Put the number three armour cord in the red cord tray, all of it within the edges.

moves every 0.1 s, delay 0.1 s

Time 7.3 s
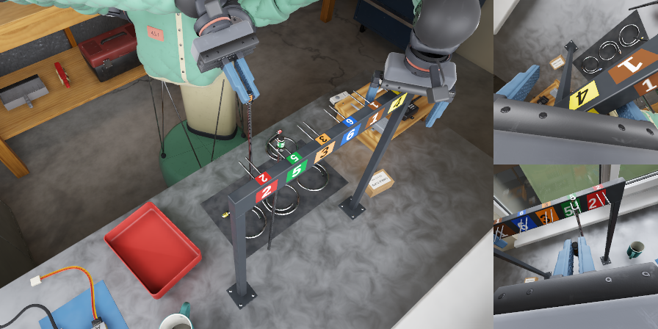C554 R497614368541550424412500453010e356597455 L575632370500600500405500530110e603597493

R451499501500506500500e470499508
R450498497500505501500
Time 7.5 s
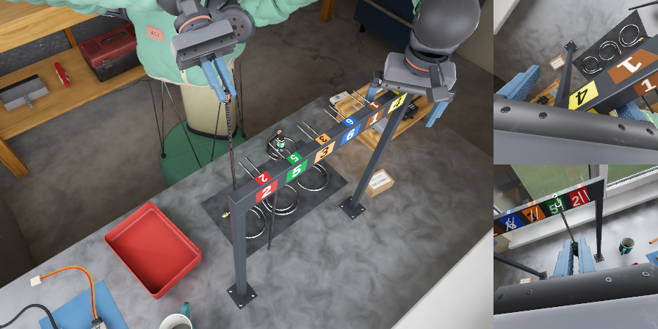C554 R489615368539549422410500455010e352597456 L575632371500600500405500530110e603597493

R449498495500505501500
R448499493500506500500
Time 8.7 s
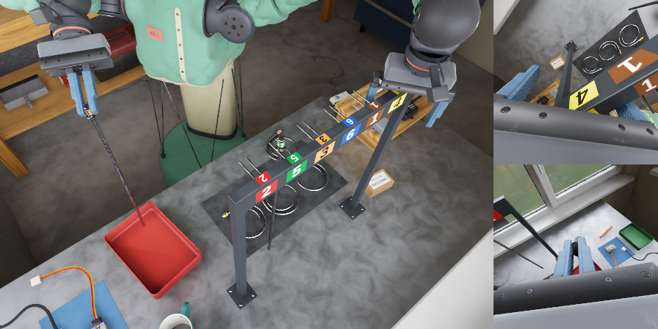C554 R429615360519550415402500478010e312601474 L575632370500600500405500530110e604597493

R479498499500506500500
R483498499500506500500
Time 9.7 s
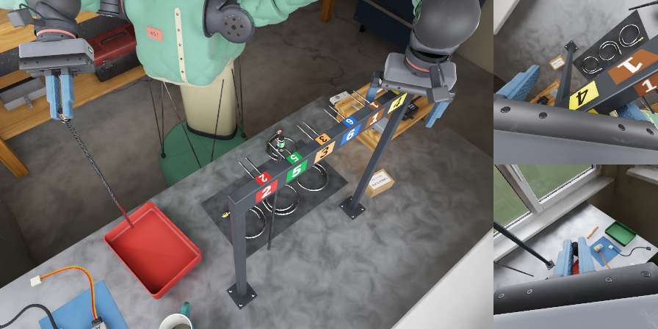C554 R419615359508550414400499490010e309600476 L575632371500600500405500530110e604597493

hold
R500498503
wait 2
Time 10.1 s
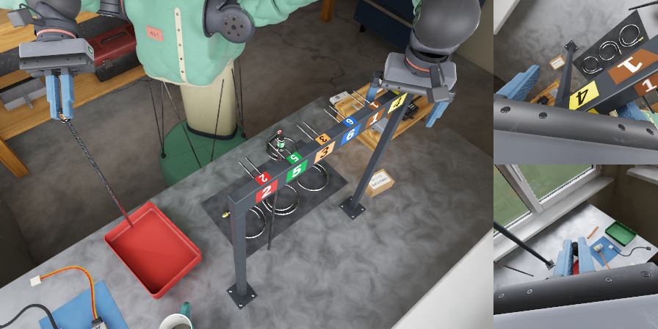C554 R420615359508550414400500490010e309599476 L575632370500600500405500530110e604597493

hold
hold
R499502501
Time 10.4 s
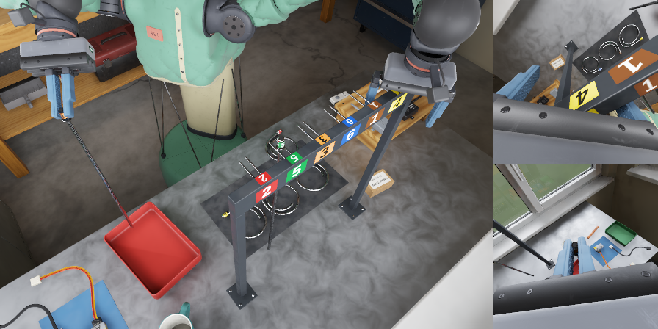C554 R420615359508550414400499490010e309599476 L575632370500600500405500530110e604597493

R499505501500500499500
R500511501
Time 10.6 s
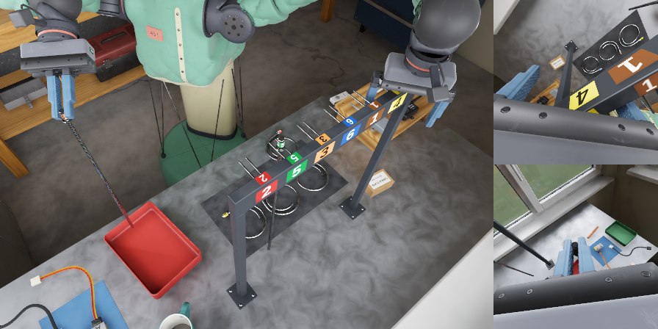C554 R420616359508550414400500490010e309600476 L575632371500600500405500530110e604597493

R500516499
R502522495e505509489
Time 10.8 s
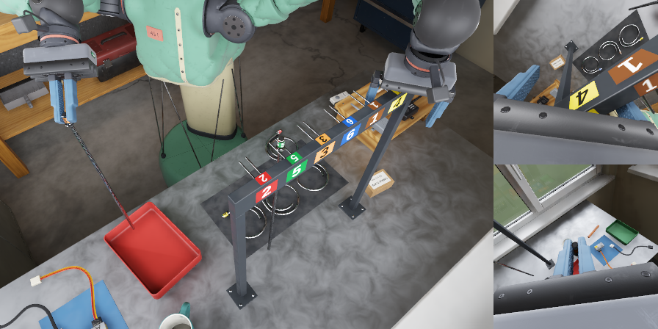C554 R420620359509550414400500490010e309602475 L575632371500600500405500530110e604597493

R504525491
R509526482
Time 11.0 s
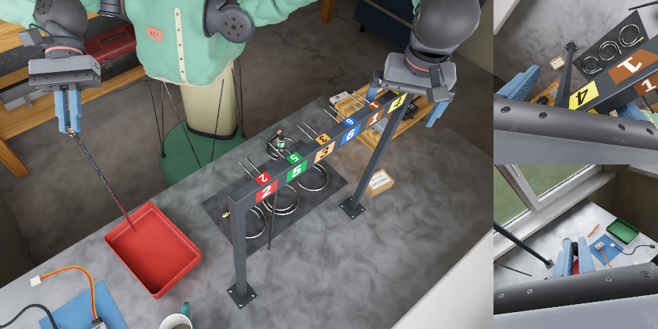C554 R421624357509550414400500490010e309602474 L575632370500600500405500530110e604597493

R513524472
R517519464
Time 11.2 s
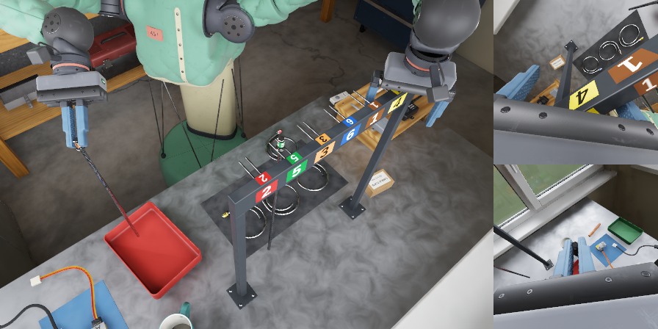C554 R423631350509550414400500490010e313606468 L575632371500600500405500530110e604597493

R519516461499500500500
R519520465
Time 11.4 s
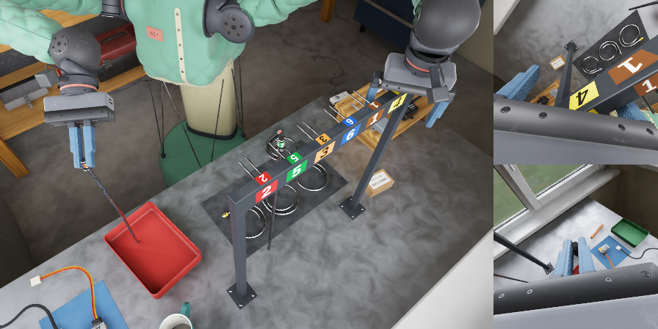C554 R426635343509551414400500490010e316608465 L575632370500600500405500530110e604597493

R519527470
R518535480
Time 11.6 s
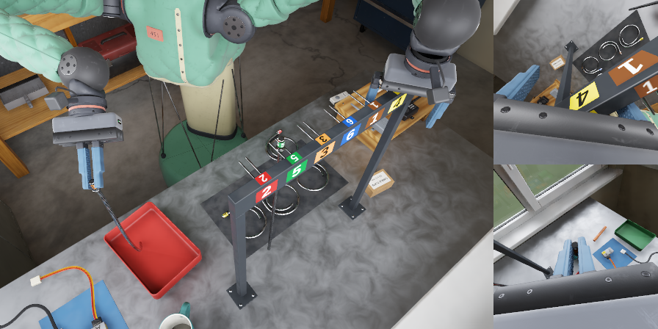C554 R431640335508550414400500490010e322611459 L575632370500600500405500530110e604597493

R519541490
R520542501500500500500e520520481
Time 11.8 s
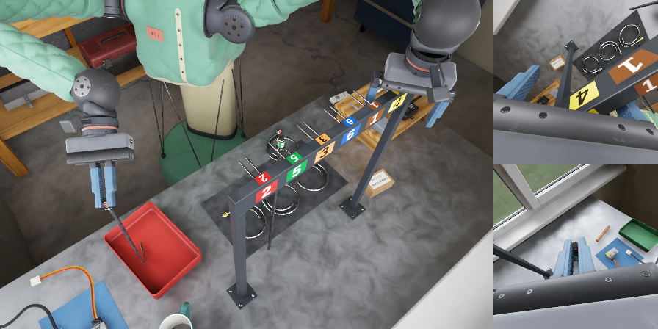C554 R434648331508550414400500490010e326615454 L575632370500600500405500530110e604597493

R522543508502500500500e520518483
R521541516504500500500
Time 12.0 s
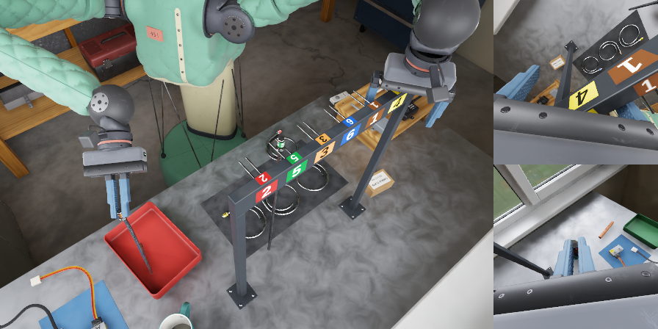C554 R439658331508550414400500490010e329619451 L575632370500600500405500530110e604597493

R520540523506500501500
R515540529509500501500
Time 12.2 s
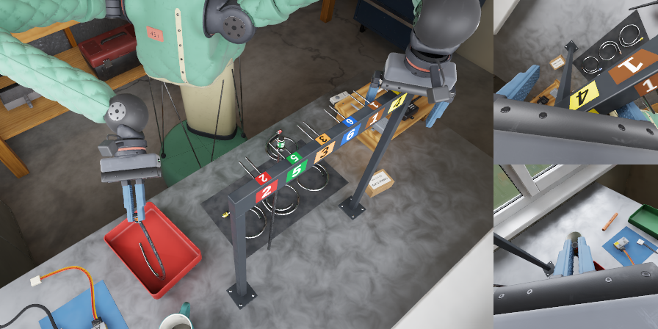C554 R445670336508554417400500490010e333623448 L575632370500600500405500530110e604597493

R508539533512500501500
R498539534514500502500
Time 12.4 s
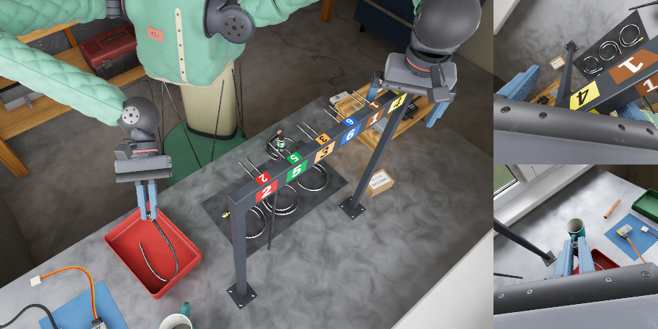C554 R447676341508559420400500490010e333624447 L575632370500600500405500530110e604597493

R489539534515500502500
R482538532516500502500
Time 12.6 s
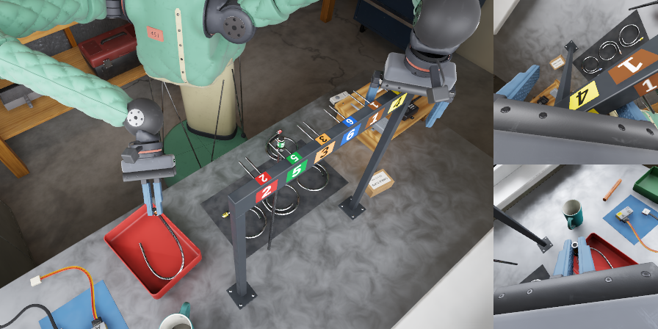C554 R447685348507568427400500490010e332626447 L575632370500600500405500530110e604597493

R477538531517500502500
R474539529518500503500
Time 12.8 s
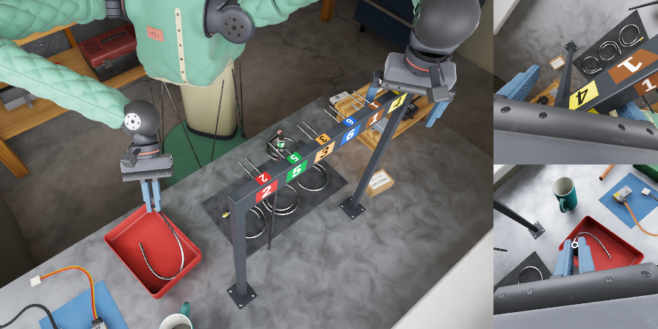C554 R442696356506578437400500491010e327629447 L575632371500600500405500530110e604597493

R474539526519499503500
R475540521519500502500e492521496
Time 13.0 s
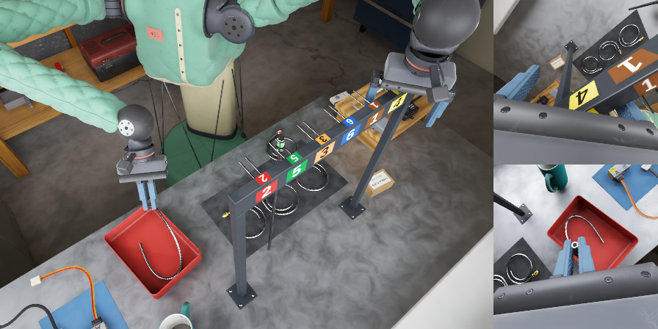C554 R438702361505584446400500490010e325631448 L575632371500600500405500530110e604597493

R476541515519500502500
R477539509519500503500
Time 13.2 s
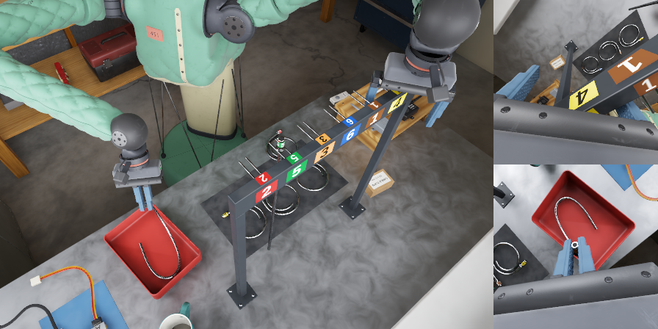C554 R433712365505591458400500490010e321635448 L575632371500600500405500530110e604597493

R478538504519500503500
R480535498520500503500
